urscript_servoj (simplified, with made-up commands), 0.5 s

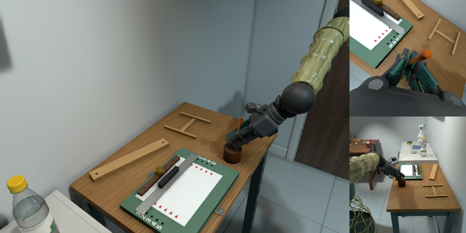R joints 119 38 73 137 -118 -64 -95, 599 17 859, 62 29 -73, 42 -91 0, 6. Torso joints 397. Base. Camera 308 639 1375, 56 -63 -53, -76 -64 -4
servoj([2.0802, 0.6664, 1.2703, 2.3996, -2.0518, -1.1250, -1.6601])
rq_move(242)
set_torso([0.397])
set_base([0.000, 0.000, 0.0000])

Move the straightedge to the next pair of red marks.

servoj([2.0862, 0.6666, 1.2723, 2.3979, -2.0432, -1.1238, -1.6633])
rq_move(157)
